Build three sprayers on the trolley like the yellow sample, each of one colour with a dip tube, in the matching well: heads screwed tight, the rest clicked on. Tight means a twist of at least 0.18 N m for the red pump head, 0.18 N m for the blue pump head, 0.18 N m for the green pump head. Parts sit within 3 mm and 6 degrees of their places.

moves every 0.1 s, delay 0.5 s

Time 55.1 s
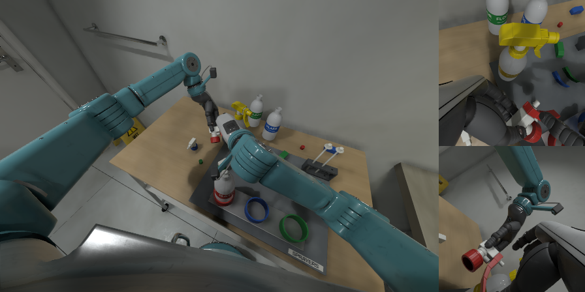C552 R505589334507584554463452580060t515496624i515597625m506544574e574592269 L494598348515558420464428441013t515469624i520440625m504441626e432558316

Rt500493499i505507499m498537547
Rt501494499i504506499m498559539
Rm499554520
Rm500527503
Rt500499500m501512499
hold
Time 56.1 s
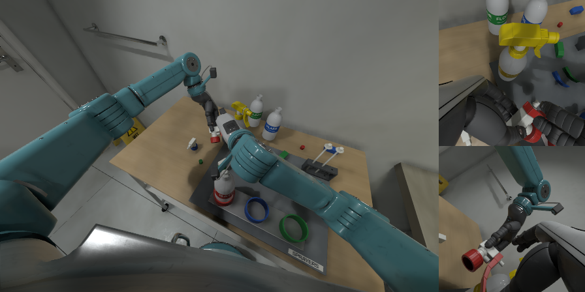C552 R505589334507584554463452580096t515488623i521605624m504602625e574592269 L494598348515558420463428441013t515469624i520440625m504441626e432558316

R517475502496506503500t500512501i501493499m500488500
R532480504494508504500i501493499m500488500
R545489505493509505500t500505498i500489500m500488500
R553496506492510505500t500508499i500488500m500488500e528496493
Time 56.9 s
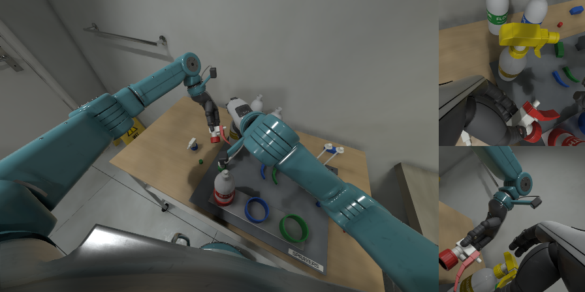C552 R515579335507588547473456586070t516503625i521590625m504587625e574589272 L494598348515558420463428441013t515469624i520440625m504441625e432558316

R553500508493513504500
R548500510494514504500t500505500i500496500m500498500
R544499513495516504500t500501500i500499500m500499500
R540500516496517503500t500501500i500501500m499500500
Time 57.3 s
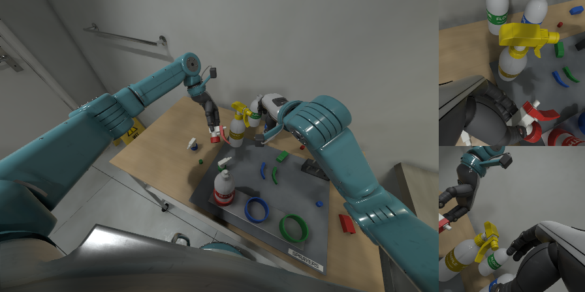C552 R538578337506593536490465593049t516514624i521578625m504578625e586587268 L494598348515558420463428441013t515469624i520440625m504441625e432558316

R538500518496518502500m500501500
R537499518497519503500m500501500
R537499518497519503500
R538500518497519503500
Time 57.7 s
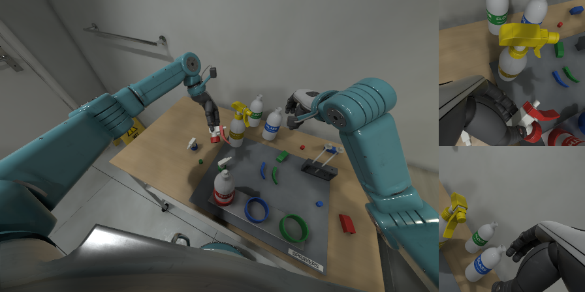C552 R559578340505597526510474596043t516517624i521575625m505576625e594585265 L494598348515558420463428441013t515469624i520440625m504441625e432558316

R538500518496519502500
R537500518496518502500
R536500518497518503500
R534505517497518503500
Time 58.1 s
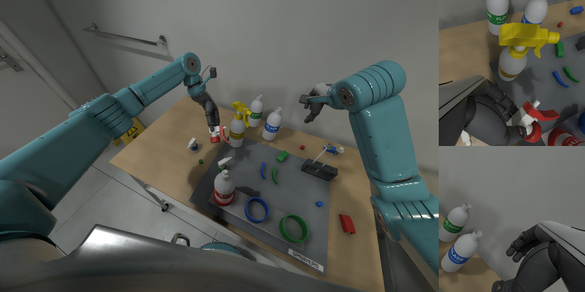C552 R575578346506598519536480591044t516517624i521576625m504576625e595582267 L494598348515558420464428441013t515469624i520440625m504441625e432558316

R529512514497517502500
R519527510498514502500
R510540505498512502500
R504550502498511501500
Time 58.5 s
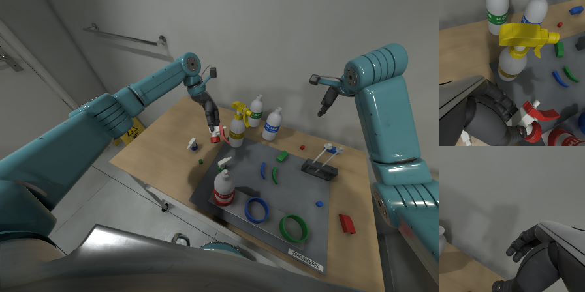C552 R591578354506599511559488579045t516517624i521577625m504577625e595576272 L494598348515558420464428441013t515469624i520440625m504441625e432558316

R501554501499510501500e492516494
R500557501499510501500
R500556500498510502500
R500553500498509502500
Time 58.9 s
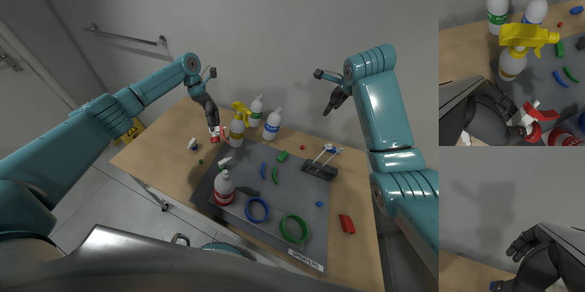C552 R601586358503600506576494564045t516517624i521577625m504577625e592573276 L494598348515558420464428441013t515469624i520440625m504441625e432558316

R500549500499508501500
R500537500499506501500
R500524500499504501500
R500510501500503500500
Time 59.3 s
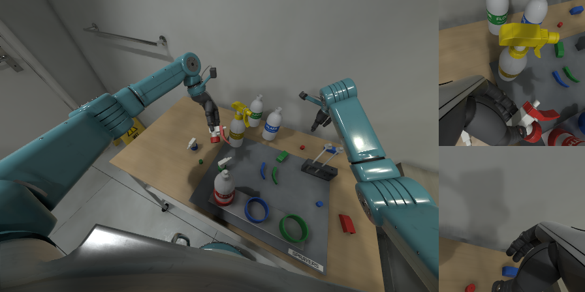C552 R602609359502600503585497552045t516517624i521577625m504577625e589579274 L494598348515558420464428441013t515469624i520440625m504441625e432558316

hold
R500500500
hold
hold
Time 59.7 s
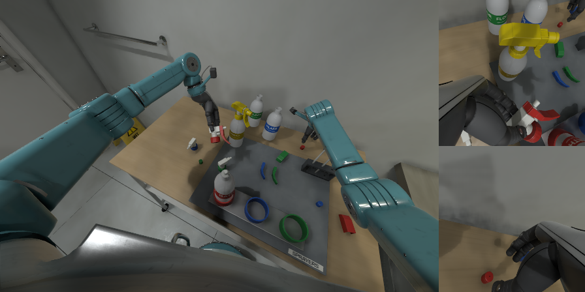C552 R602627359500600500590500543045t516517624i521577625m504577625e583583274 L494598348515558420464428441013t515469624i520440625m504441625e432558316

R500506499t500505500i500495500m500495500 Lt501485495i500510496m500507497
R500513499 Lt501484495
R500521499i500495500m500495500
R500524500t499504500i500495500m500495500 Lt501483495
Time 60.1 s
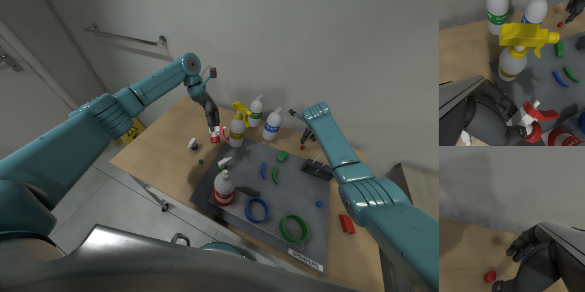C552 R602628359500600500591500541045t516517624i521577625m504577625e582583275 L494598348515558420463428441013t515469624i520440625m504441626e432558316

R500522500t499504500i500495500m500495500
R500516500t500504500i500495500m500495500
R500508500t500505500i500495500m500495500
Rt500505500i500495500m500495500
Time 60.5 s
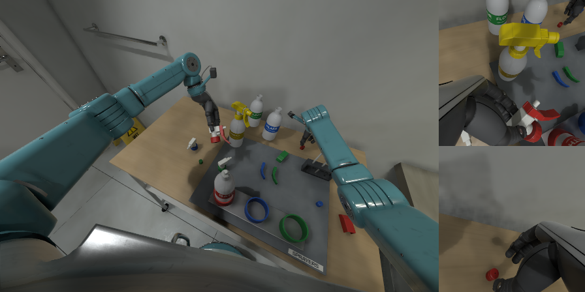C552 R602632358500600500591500541037t516521624i521572625m504572625e581583274 L494598348515558420464428441013t515469624i521441625m504442625e432558316

R500500500t500505500i500495500m500495500
Rt500505500i500495500m500495500
Rt500505500i500495500m500495500
Rt500505500i500494500m500495500
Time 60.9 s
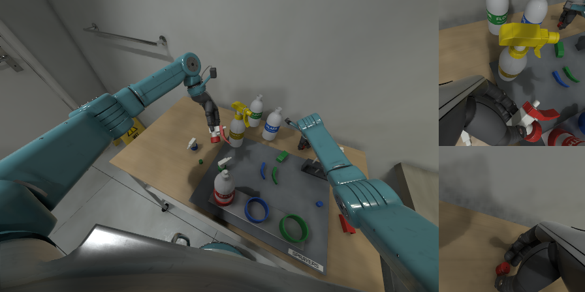C552 R602640358500600500591500541027t515525625i521567625m504567625e579584275 L494598348515558420464428441013t515469624i521440625m504442625e432558316

Rt500500499i500499500m500495500
Rm500495500
Rt500500499m500495500
Ri500498499m500497500
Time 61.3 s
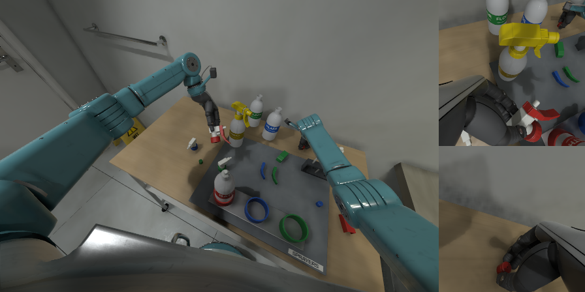C552 R602640358500600500591500541016t515531625i521561626m504561625e579584274 L494598348515558420463428441013t515469624i521440625m504442625e432558316

Rt501508498i500493498m500499498
Rt501514497i499491497m500498498
Rt501515496i499491497
Rt501513497
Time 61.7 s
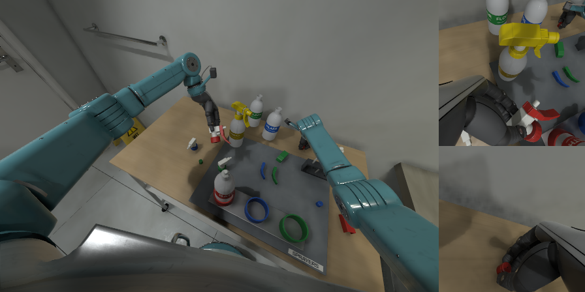C552 R602640358500600500591500541013t515530624i521560626m504555626e579584274 L494598348515558420464428441013t515469624i521440625m504442625e432558316

Rt501511497
hold
R500498500 L500500500501500499500
R500494500 L501501499502501498500
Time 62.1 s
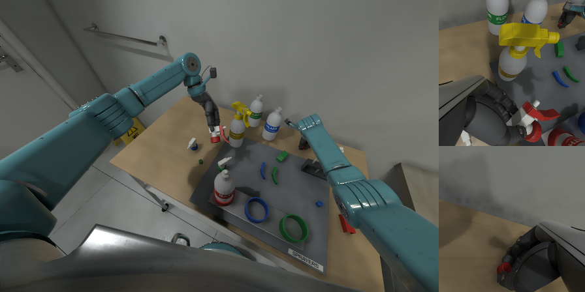C552 R602640358500600500591500541010t515532624i521558625m504554625e579584274 L494598348515558420463428441013t515469624i521440625m504442625e432558316

R498488499501499501500 L501503497505502496500
R492480497502498502500 L502505495508502493500
R483476493504496504500 L502506494510503490500
R472475488507494506500t502512496m500497498e512517478 L503507493512504489500
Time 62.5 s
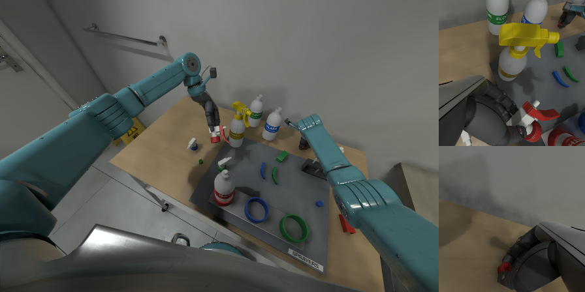C552 R602640358500600500591500541009t515532624i521558625m504554625e579584274 L494598348515558420463428441013t515469624i521440625m504442625e432558316

R462477484509492509500t502514496i500490497m500496498 L503508492513504489500
R456478482511491510500t502516495i499489496 L503508491513504488500
R454479482512490511500i499488496 L503507491513504488500
R453479481512490511500 L503507492513504488500
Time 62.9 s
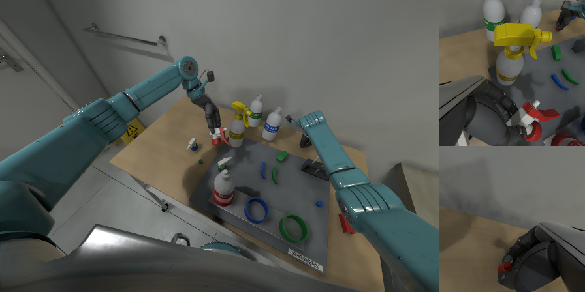C552 R599634358498600502590501543009t515532624i521558625m504555625e580586273 L495600347517564425457436436013t515469624i521440625m504442625e428561315

R453479481511490512500 L503508492513504489500
R453479482511490512500e496514479 L502507493512504489500
R453480483512490511500e495513480 L502506494510503491500
R453480482512490511500e493513481 L501505495507502494500
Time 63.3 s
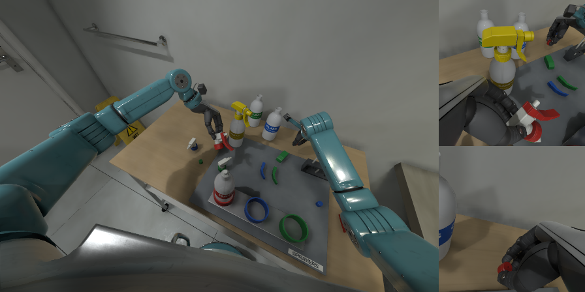C552 R583624352485598516584504554009t515533624i521558626m504554625e584594262 L497603344524573436443457429013t515469624i521440625m504442625e418567310

R453480482512490511500 L501503497504501496500
R453480482512490511500
R453480483512490511500
R453480483512490511500t501514496i499490496
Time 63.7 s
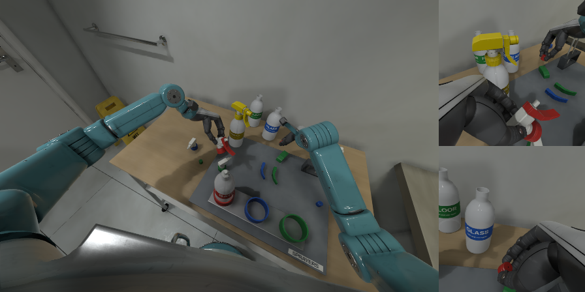C552 R563615345467590529575506566009t515533624i521558626m504554625e582601253 L498606341533579448434480427013t515469624i521441625m504442625e410573304

R454481483512490511500t501515495i499489496
R455482484511490511500t501511497i500491497m500498499e495505488
R458486488510491510500e502501494
R464494494507493507500t502513496m501497499e500500498
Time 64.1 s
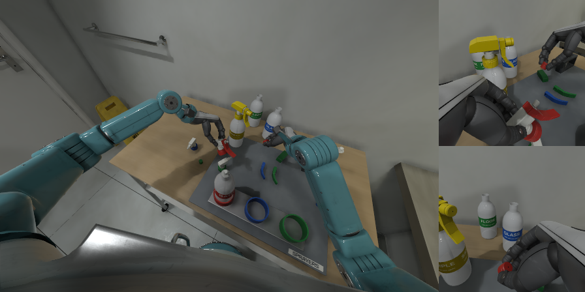C552 R543606338450578538564504577009t515533624i521558626m504554625e578606245 L498607340536580452433487427013t515469624i521441625m504442625e407575301

R472501499504496504500t502514495i499489496e498500502
R482504502502498502500t502513496i498490497e501499505
R492504503t501511497i498492497m500497499e503498504
R498503503i499491497e502499502
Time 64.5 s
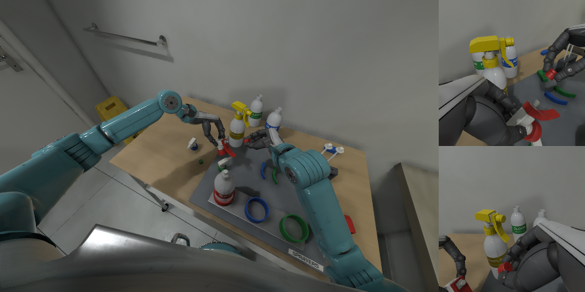C552 R523597332434562542553499585009t514533624i521558626m504554625e573609239 L498607340536580452433487427013t515469624i521441625m504442625e408575302

Re501500501
Rt502511497
L500500500
R500500500
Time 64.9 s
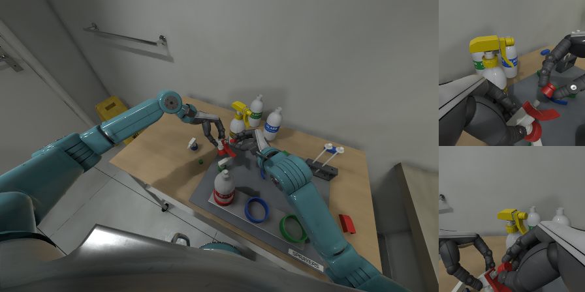C552 R513597331429557542548496588009t515533624i521559626m505555625e573609239 L498607340536580452433487427013t515469624i521441625m504442625e408575302

R499501500502501502500
R498502500503501505500
R497502500503501504500
R497501501
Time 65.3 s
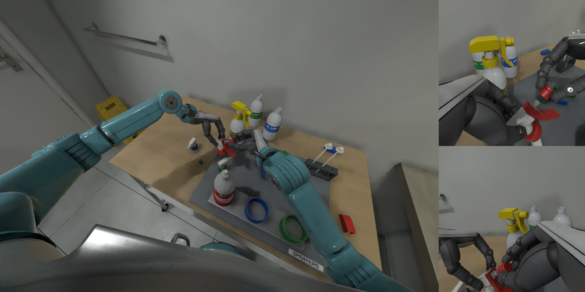C552 R512598332429556541548497588009t514533624i522558626m504555625e574609240 L498607340536580452433487427013t515469624i521441625m504442625e408575301

R497502501
R498502502
R498503502e502498502
R497502502e505497504
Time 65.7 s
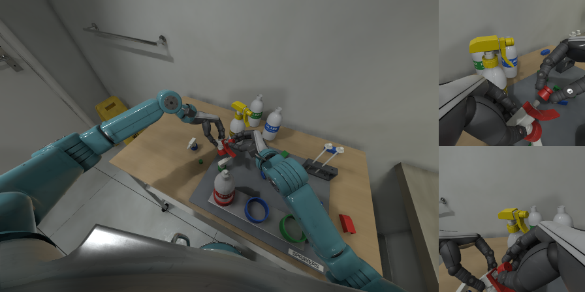C552 R512598332427552544549496587009t515532624i522558626m504554625e573610238 L498607340536580452433487427013t515469624i521441625m504442625e408575302

R497503501e506497505
R497503501e505498505
R498502502 Li500509497m501508496
hold
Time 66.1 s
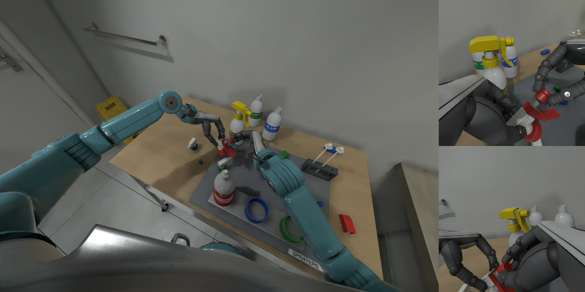C552 R511599333427552544549496587009t515532624i522558626m504554625e572610237 L498607340536580452433487427013t515469624i521441625m504442625e407575301

Rt502513496i499490496
Rt502515495i498489495m500497498
Rt503516494i498488495m500496498
R498501500t503520493i498486495m500495498 Lt502479493i499512496m500509496
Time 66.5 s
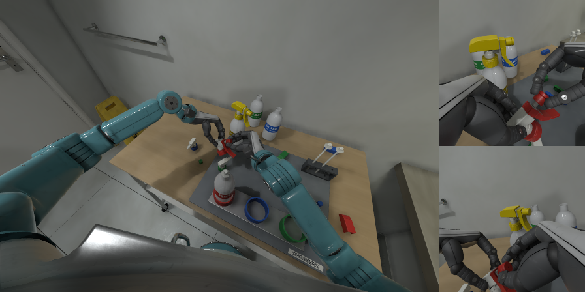C552 R509600333427552544550495587009t515532624i522558626m504554625e574609239 L498608340536580452433487427013t515469624i521440625m504442625e408575301

R496503502t503521493
R495504503i500485494m501495498
R494505503 Lt502478492
R493506503 Li499513495
